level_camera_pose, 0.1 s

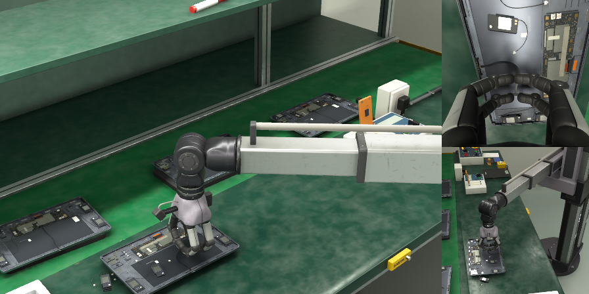R -88 955 1217, -5 100 -3, -57 0 82, 0, tips 18 -8 130, 18 5 131, -18 10 131, -18 -10 131. Camera 978, -1 49 87, 100 2 0
R478739554495600497443500582000t500500500i500500500m500500500r500500500

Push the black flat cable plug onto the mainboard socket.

R477739554496600497439500579000t500502499i500497499m500495498r500505498
